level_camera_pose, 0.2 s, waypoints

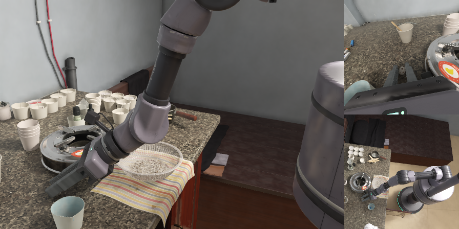R -251 447 615, -80 60 -6, -7 0 100, 23. Camera 470, 1 39 92, 100 -4 0
R437612404420560494493500600023

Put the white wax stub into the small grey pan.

R437604404420560494493500600000
